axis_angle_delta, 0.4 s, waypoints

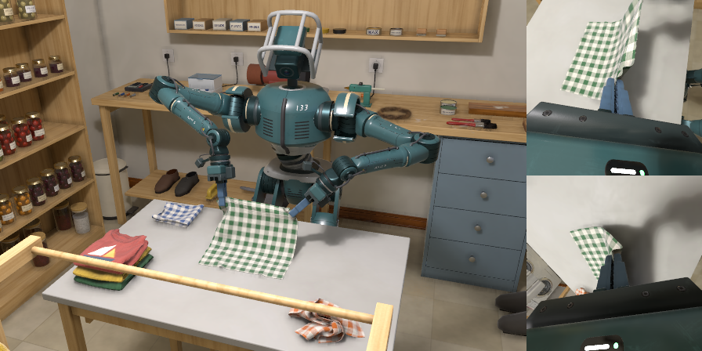R 469 -110 923, 33 16 -93, -94 1 -33, 2. L 470 129 922, 27 -68 -68, -96 -10 -27, 3. Base. Camera 1778 491 1661, -86 -30 -41, -32 95 -2

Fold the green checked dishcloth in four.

right position: -5.5 0.0 -1.0; rotation: -0.01 1.00 0.08 6.4; gripper: 0.0
left position: -5.4 0.0 -1.0; rotation: 0.04 0.93 -0.36 5.6; gripper: 0.5
base: 0.0 0.0 0.0
